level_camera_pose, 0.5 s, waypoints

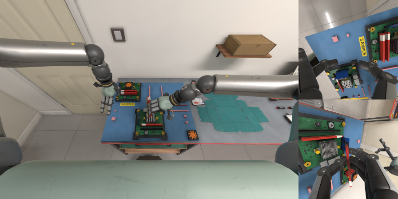R 14 515 289, -70 72 1, -71 -69 -12, 1, tips 0 -10 145, 23 8 146, 0 8 146, -23 9 146. L -218 521 370, 0 100 -1, 35 1 94, 46, tips 0 33 129, 23 -103 129, 0 -31 131, -23 -102 129. Base. Head 0 54. Camera 691, 0 81 58, 100 0 0
R504629322430572501429431488001t500500500i500500500m500500500r500500500 L446630342500600499535501594046t500500500i500500500m500500500r500500500 B500500500 E500500

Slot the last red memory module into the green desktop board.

R506629318453586477429449451000t500520489i500490496m500489495r500489495 L434634326508600499512500599046
